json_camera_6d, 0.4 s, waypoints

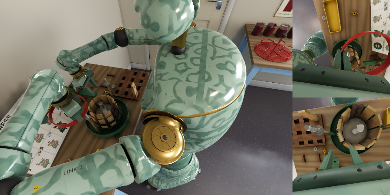R -287 -42 821, 32 58 75, -15 81 -57, 46. L -270 81 596, 7 59 81, -79 -46 40, 3. Base. Camera 1628, -6 -60 -80
{"right": {"position": [-0.287, -0.042, 0.821], "rotation": [0.937, -0.071, -0.341, -0.147, 0.808, -0.571], "gripper": 0.046}, "left": {"position": [-0.270, 0.081, 0.596], "rotation": [-0.609, 0.665, -0.433, -0.790, -0.460, 0.405], "gripper": 0.003}, "base": [0.000, 0.000, 0.000]}

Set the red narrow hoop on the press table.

{"right": {"position": [-0.250, -0.027, 0.808], "rotation": [0.869, -0.490, 0.075, 0.454, 0.727, -0.515], "gripper": 0.046}, "left": {"position": [-0.305, 0.155, 0.599], "rotation": [-0.608, 0.661, -0.439, -0.791, -0.461, 0.402], "gripper": 0.000}, "base": [0.000, 0.000, 0.000]}
